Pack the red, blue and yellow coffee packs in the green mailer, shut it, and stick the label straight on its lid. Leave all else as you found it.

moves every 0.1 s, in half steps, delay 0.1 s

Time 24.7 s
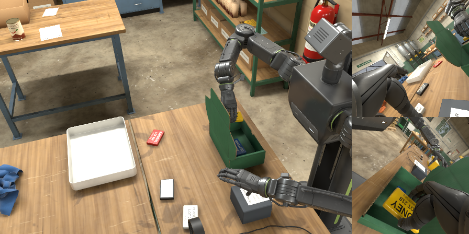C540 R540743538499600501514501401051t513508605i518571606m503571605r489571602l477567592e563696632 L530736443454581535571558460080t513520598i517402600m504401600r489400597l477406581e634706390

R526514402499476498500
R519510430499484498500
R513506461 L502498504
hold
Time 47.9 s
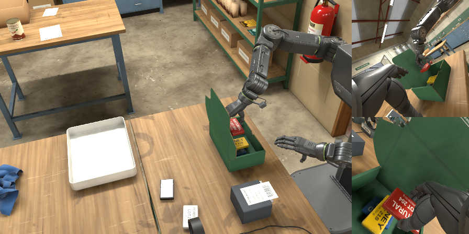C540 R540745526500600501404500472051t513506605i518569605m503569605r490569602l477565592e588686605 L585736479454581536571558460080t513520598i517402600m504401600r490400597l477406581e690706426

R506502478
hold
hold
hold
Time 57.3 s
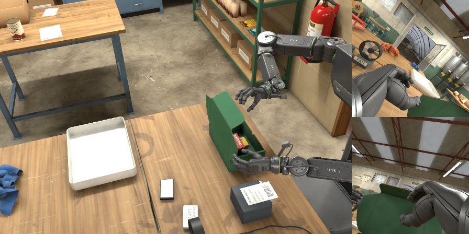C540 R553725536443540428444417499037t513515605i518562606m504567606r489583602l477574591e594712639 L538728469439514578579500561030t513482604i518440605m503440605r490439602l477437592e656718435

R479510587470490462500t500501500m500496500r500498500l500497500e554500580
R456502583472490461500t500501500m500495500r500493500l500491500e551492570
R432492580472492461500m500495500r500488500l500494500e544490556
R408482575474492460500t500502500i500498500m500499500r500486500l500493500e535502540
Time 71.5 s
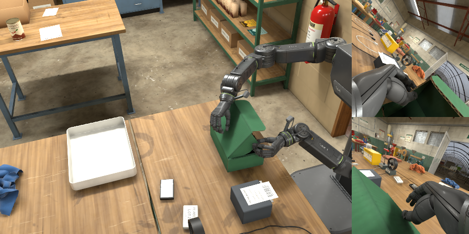C540 R529741517512589455423479439019t513524604i518556605m503555606r490555602l477558592e586713612 L557743496401500515515500599003t511471604i518456606m504455605r490456602l477448591e664775481

L541494496t500503500i500497500m500496500r500496500l500496500
Rt500496501 L556492481t501510500i499489500m500490500r500492500l500491500
L563490466t501514500i500484500m500488500r500489500l500489500
Rt499497501 L563480457491506500500t502512500i500486500m500489500e555490438
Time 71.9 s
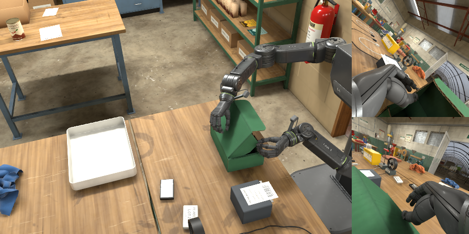C540 R529741517512589455423479439020t513523604i518556605m503555606r490555602l477558592e586713612 L562743495401500515515500599012t511476604i518452606m504450605r490451602l477443591e668776480

L556472461479512500500t501505500i500493499r500492500l500497500
L545466482469520501500t500498500l499502500
L532462505462524500500t500496500i500500499
L523460526459526500500
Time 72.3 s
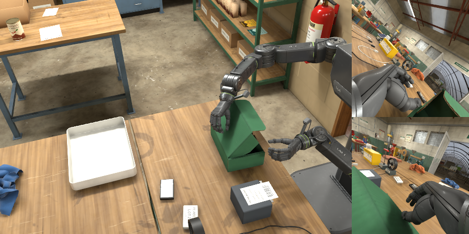C540 R529741517512589455423479439020t512523604i518556605m503555606r490555602l477558592e586712612 L572739489402502520520509598033t513486604i517439606m504440605r490440602l477436591e677774469

L516458534456526499500
L510456540456526499500e486458441
L503454544456526499500e475454445
L497452549456526499500e462452450
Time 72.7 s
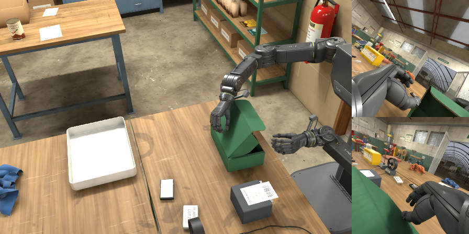C540 R529741517512589455423479439020t513523604i518556605m503555606r490555602l477558592e586712612 L575733494406509533534531589030t513483604i517439605m504439605r490439602l476437591e678768459

L493452554455526497500
L488454559453524498500
L487458559453524498500
L484468563455524497500
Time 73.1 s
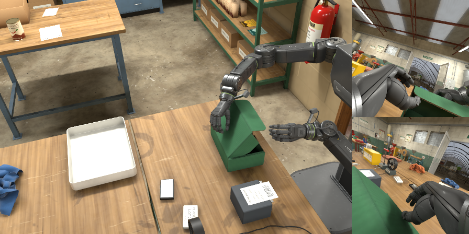C540 R529741517512589455423479439020t512523604i518556605m503555606r490555602l477558592e586713612 L574726503411520542546551572030t513482604i517439605m504439605r490439602l476437591e671761452

L482478567455526497500
L480488572455526497500e441452488
L477498576455526497500e440454494
L476510581456526499500e439458501
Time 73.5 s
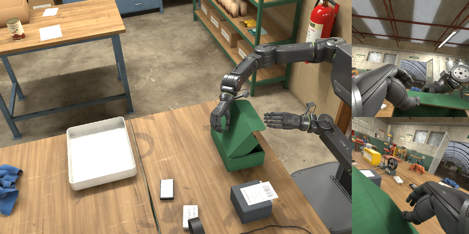C540 R529741517512589455423479439020t512523604i518556605m503555606r490555602l477558592e586712612 L571722514418532547555567550030t513482604i517439605m504439605r490439602l476437591e662754450

L472518583458526498500
R503500501 L475522575462524498500
L480518561470520498500
L490512540
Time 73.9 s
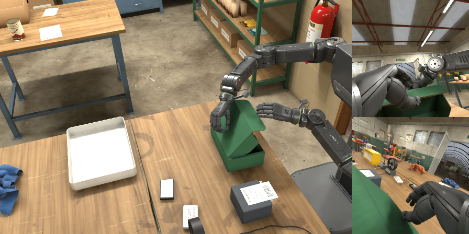C540 R529741517512589455423479439020t513523604i518556605m503555606r490555602l477558592e586712612 L567725527425545549561575525030t513482604i517439605m504439605r490439602l476437591e652747451

Rt500497500
L499500507497502499500
L501500502
hold
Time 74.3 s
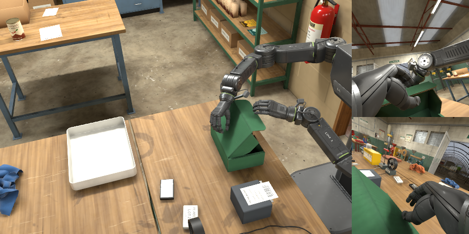C540 R529741517512589455423479439020t513523604i518556605m503555606r490555602l477558592e586713612 L565726532428549549562577515030t513482604i517439605m504439605r490439602l476437591e649746452

Rt500497501
hold
L502502499
L499516498
L494534497500502500500
L489546497
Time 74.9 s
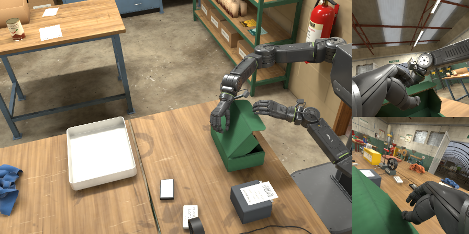C540 R529741517512589455423479439020t513523604i518556605m503555606r490555602l477558592e586713612 L565727531428549549563576515030t513482604i517439605m504439605r490439602l476437591e649746452

L484552495
L477550494e508520511
L474544494
L479530495
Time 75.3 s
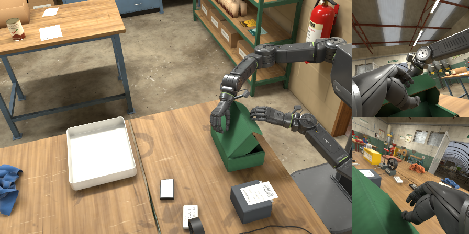C540 R529741517512589455423479439020t513523605i518556605m503555606r490555602l477558592e586713612 L562735531428549550563577514030t513482604i517439605m504439605r490438602l476437591e652750453

Lr499501500
hold
Lr499501501
hold
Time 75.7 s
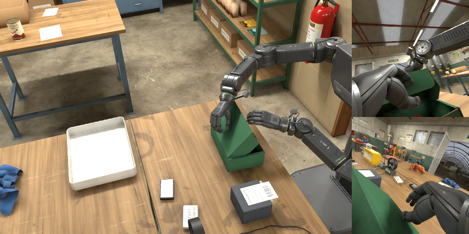C540 R529741517511589455423479439021t513523605i518556605m503555606r490555602l477558592e586713612 L560739530428549549563577514030t513482604i517439605m504439605r490439602l477437591e652751454

Ll499500501
Rt500498500
R505502502 L503504501
R513508502 L508514502
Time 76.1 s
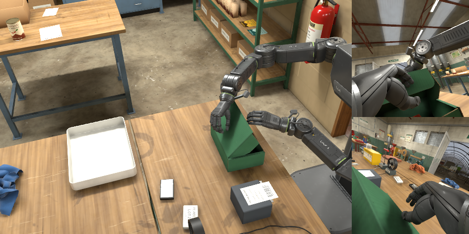C540 R529741517511589455423479439021t513522605i518556605m503555606r490555602l477558592e586713612 L560739530428549549563577514030t513482604i517439605m504439605r489440603l477437592e652751454

R519514506 L514526504l499500499
R522518506 L516532505r500500499
R522520504501500502500 L516536505r500499499
R520522503502498504500 L516536505
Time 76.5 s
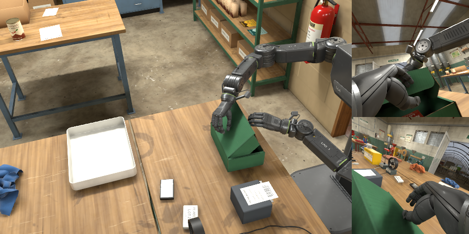C540 R531742518511589455423479439018t513525604i518556605m503555606r490555602l477558592e586713614 L561742530428549549563577514030t513482604i517439605m504439605r489440602l478437591e654754455

R519522501506492506500t500493502 L514538504
R517522498510486510500 L514538504e520520507
R516520496511482512500t500491502 L515536503r500498501
R513518495511482512500t500489502 L518534504l499499501
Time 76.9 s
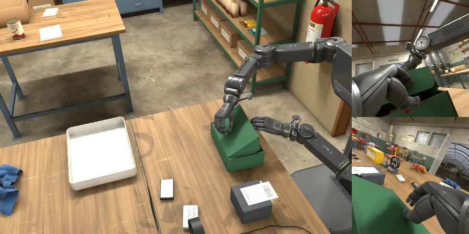C540 R533745518510590457426478437015t513528603i518556605m503555606r490555602l477558592e586714615 L564748531428549549563577514030t513482604i517439605m504439605r489440601l477438591e658758457

R512516496507486510500t500488502 L515526503
R510512497506492506500t500488502 L511516503l499498501
Rt500487502 Lr500497501l499498500
Rt500487502
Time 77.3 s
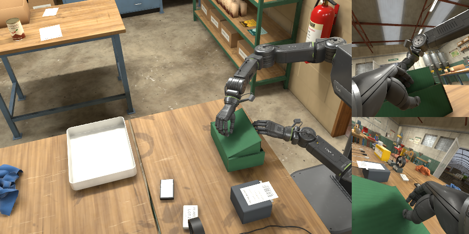C540 R534747518508592462432477430017t513527604i518556605m503555606r490555602l477558592e586714615 L566753532428549549563576514030t513482604i517439605m504439605r489440602l477439592e662761458

Rt500486502 Ll499497500
Rt500485502 Lr500498500
R504506500501498502500 L504494498
R506508499503494505500t500484503 L518488490r500498500
R508510498505488509500 L534482479
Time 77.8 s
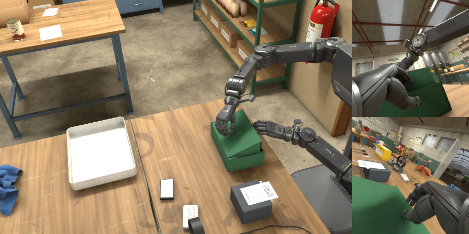C540 R535747518508593463433477429017t512526604i518556605m503555606r490555602l477558592e586714614 L566754532429550549563576515030t513482604i517439605m504439605r490439602l477438592e662761458

R512514498510482515500t500484502 L546478459497496499500l500498499
R514518497511476521500 L548478438495494498500e546466443
R514520497512474523500t499491500 L543482411492488498500r500501500l500501500e554452432
R512520498511472524500t498494500 L535486392488486495500l500501500
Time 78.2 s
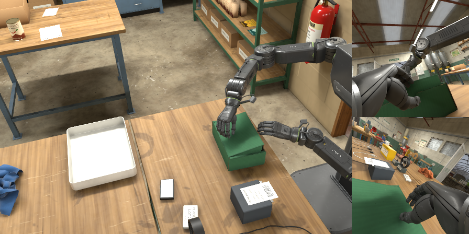C540 R536748518504594467441476423026t514517606i518556605m503555606r490555602l477558592e586715614 L572751526428550548563576515030t513482604i517439605m504439605r490437603l477436591e667758452

R511522499509478520500t498496500 L526490379487482493500
R507520501506484515500t498497500 L518492374487482493500r500501500
R504516503t497499499 L511496373486482491500
R502506504t497500499 L504498373486482491500e550428450
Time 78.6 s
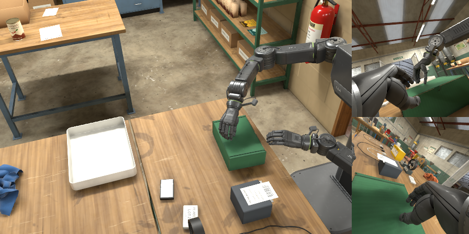C540 R537751517497596472454474415027t514517606i518556605m503555606r490555602l477558592e587716613 L577749507426555538564575515030t513482604i517439605m504439605r490438603l477437591e677748440

R498486505502500499500t497500499 L497498372486482491500e542428457
R496462514503502496500t496501500e497476504 L491500371486482491500
R491448539512500496500t498502500e499462514 L491500371486482491500
R490448569522496495500t501505500e497452520 L495500373486482491500
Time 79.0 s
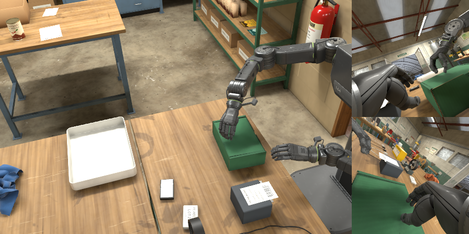C540 R537750518497596474455475414026t511518605i518556605m503555606r490555602l477558592e586715614 L577750485426562526566573516030t513482604i517439605m504439605r490439603l477437591e685737433

R487460593532490496500 L496502375486480491500
R484472604537488496500 L494502376487480493500
R484480600535488497500 L493502395488484495500
R487486585530490497500 L496502416491488496500
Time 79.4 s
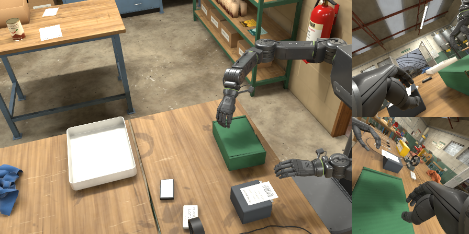C540 R535743531500599488458489410021t512522605i518556605m503555606r490555602l477558592e586708618 L575750464427567514568571518030t513482604i517439605m504439605r490439603l477437591e691729429

R492490557522492499500 L498502451
R498494530 L501500477
hold
hold
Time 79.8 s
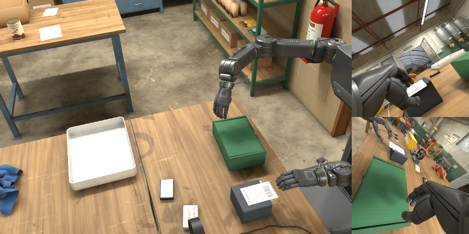C540 R533741542501600502463502407021t512522605i518556605m503555606r490555602l477558592e587705620 L575751452427568508568571518030t513482604i517439605m504439605r490439603l477437591e693726428

hold
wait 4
R502500499
hold
hold
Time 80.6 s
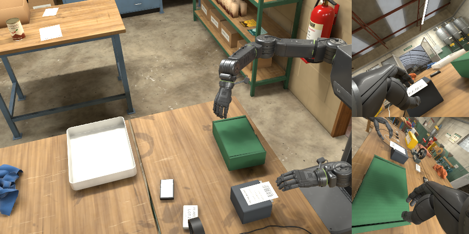C540 R533741542501600503463503407021t512522605i518556605m503555606r490555602l477558592e587705620 L575751452427568507568571518030t513482604i517439605m504439605r490439603l477437591e693726428

hold
hold
L487506498t500496500i500505500m500505500r500506500l500506500
L474514494
L463518490t500496500m500505500r500506500
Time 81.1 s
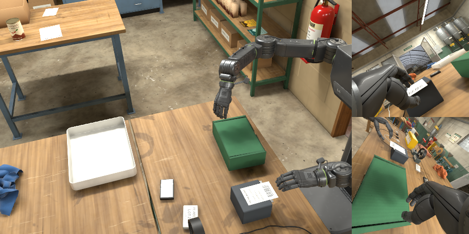C540 R533741542501600503463503407021t512522605i518556605m503555606r490555602l477558592e587705620 L574751452427568507568571518026t513481604i517441605m504442605r490442603l477440591e692726428

L463514490t500496500i500504500m500504500l500503500
L464508492
L468504492t500499500i500501500m500501500
R502498504 L478500494t500496499i500502499m500502499
